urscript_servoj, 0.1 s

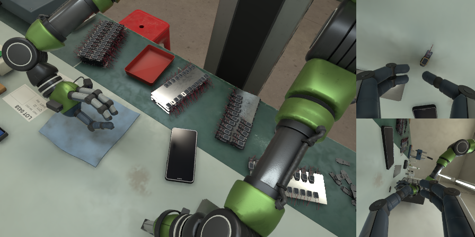R joints 18 10 56 51 -84 -139, 452 -121 132, -14 99 0, -30 -4 95, 17, tips 0 -18 145, 12 16 146, -12 16 147. L joints -1 18 54 43 -68 88, 561 147 28, 0 0 -100, 21 -98 0, 23, tips 0 21 129, 12 -19 130, -12 -19 131. Torso joints 748. Camera 637 151 621, -49 -25 -84, -56 82 9
servoj([0.3157, 0.1747, 0.9708, 0.8908, -1.4600, -2.4256]) # right
rq_move(221) # right
set_thumb([0.000, -0.018, 0.145]) # right
set_index([0.012, 0.016, 0.146]) # right
set_middle([-0.012, 0.016, 0.147]) # right
servoj([-0.0088, 0.3087, 0.9479, 0.7435, -1.1898, 1.5287]) # left
rq_move(209) # left
set_thumb([0.000, 0.021, 0.129]) # left
set_index([0.012, -0.019, 0.130]) # left
set_middle([-0.012, -0.019, 0.131]) # left
set_torso([0.748])

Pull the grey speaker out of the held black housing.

rq_move(220) # right
set_index([0.012, 0.017, 0.147]) # right
set_middle([-0.012, 0.017, 0.147]) # right
servoj([-0.0204, 0.3397, 0.8893, 0.7494, -1.1853, 1.4920]) # left
set_thumb([0.000, 0.020, 0.129]) # left
set_index([0.012, -0.020, 0.130]) # left
set_middle([-0.012, -0.020, 0.130]) # left
